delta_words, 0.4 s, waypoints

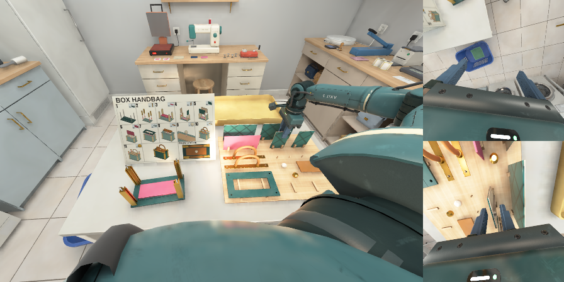R 328 476 513, 0 100 0, -5 0 100, 28. L -547 159 125, 0 100 0, -39 0 -92, 110. Base. Head -29 46. Camera 585, 0 72 70, 100 0 0

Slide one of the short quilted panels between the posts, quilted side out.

R down 13 L right 0 E501500
